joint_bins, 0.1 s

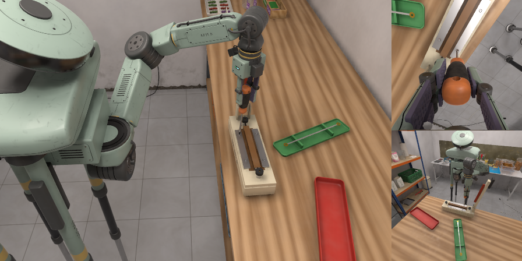R joints -80 114 65 95 -118 -111 32, 623 197 236, -1 0 -100, -85 -53 0, 31. Torso joints 603. Base. Camera 443 -657 889, 2 73 -68, 100 -4 -1

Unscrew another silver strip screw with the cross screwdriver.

128 128 128 128 128 128 86 46 128 128 128 128
